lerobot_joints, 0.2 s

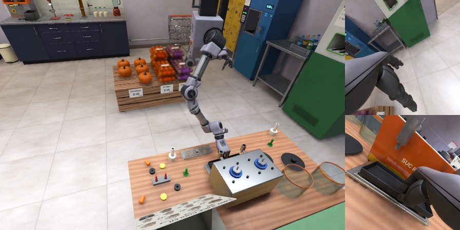R joints -34 26 69 -48 -39 125, 160 -586 49, 6 -21 -98, 34 -91 21, 0, tips 15 41 123, 21 52 126, 5 52 124, -12 43 56, -28 40 51. L joints -21 7 133 -14 -81 33, 340 340 292, 0 0 -100, -87 -50 0, 96, tips 15 12 123, 26 -105 124, 5 -106 125, -16 -106 122, -40 -102 103. Torso joints 607. Base. Camera -224 -1327 1038, 1 77 -64, 100 1 3
{"right_j1.pos": -34.2, "right_j2.pos": 26.4, "right_j3.pos": 69.3, "right_j4.pos": -47.7, "right_j5.pos": -39.0, "right_j6.pos": 125.1, "right_grip.pos": 0, "right_thumb_x.pos": 14.5, "right_thumb_y.pos": 40.6, "right_thumb_z.pos": 123.3, "right_index_x.pos": 20.8, "right_index_y.pos": 51.8, "right_index_z.pos": 125.6, "right_middle_x.pos": 5.0, "right_middle_y.pos": 52.4, "right_middle_z.pos": 124.3, "right_ring_x.pos": -11.8, "right_ring_y.pos": 42.9, "right_ring_z.pos": 56.1, "right_little_x.pos": -27.7, "right_little_y.pos": 40.0, "right_little_z.pos": 50.7, "left_j1.pos": -20.8, "left_j2.pos": 6.8, "left_j3.pos": 132.9, "left_j4.pos": -13.7, "left_j5.pos": -80.6, "left_j6.pos": 32.6, "left_grip.pos": 100, "left_thumb_x.pos": 15.0, "left_thumb_y.pos": 12.0, "left_thumb_z.pos": 123.1, "left_index_x.pos": 25.9, "left_index_y.pos": -105.4, "left_index_z.pos": 124.4, "left_middle_x.pos": 5.0, "left_middle_y.pos": -106.2, "left_middle_z.pos": 125.3, "left_ring_x.pos": -16.1, "left_ring_y.pos": -106.3, "left_ring_z.pos": 121.7, "left_little_x.pos": -39.7, "left_little_y.pos": -102.0, "left_little_z.pos": 103.2, "t1.pos": 607.5, "forward.pos": 0.0, "left.pos": 0.0, "turn_left.pos": 0.0}

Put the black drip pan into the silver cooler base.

{"right_j1.pos": -33.8, "right_j2.pos": 26.5, "right_j3.pos": 68.8, "right_j4.pos": -47.7, "right_j5.pos": -38.8, "right_j6.pos": 125.0, "right_grip.pos": 0, "right_thumb_x.pos": 22.1, "right_thumb_y.pos": 77.7, "right_thumb_z.pos": 102.2, "right_index_x.pos": 18.8, "right_index_y.pos": 27.8, "right_index_z.pos": 112.7, "right_middle_x.pos": 5.0, "right_middle_y.pos": 35.4, "right_middle_z.pos": 113.4, "right_ring_x.pos": -11.7, "right_ring_y.pos": 43.0, "right_ring_z.pos": 56.1, "right_little_x.pos": -27.4, "right_little_y.pos": 39.7, "right_little_z.pos": 51.4, "left_j1.pos": -20.8, "left_j2.pos": 6.8, "left_j3.pos": 132.9, "left_j4.pos": -13.7, "left_j5.pos": -80.6, "left_j6.pos": 32.6, "left_grip.pos": 100, "left_thumb_x.pos": 15.0, "left_thumb_y.pos": 11.9, "left_thumb_z.pos": 123.1, "left_index_x.pos": 25.9, "left_index_y.pos": -105.4, "left_index_z.pos": 124.4, "left_middle_x.pos": 5.0, "left_middle_y.pos": -106.2, "left_middle_z.pos": 125.3, "left_ring_x.pos": -16.1, "left_ring_y.pos": -106.3, "left_ring_z.pos": 121.7, "left_little_x.pos": -39.7, "left_little_y.pos": -102.0, "left_little_z.pos": 103.2, "t1.pos": 607.5, "forward.pos": 0.1, "left.pos": -0.1, "turn_left.pos": 0.0}
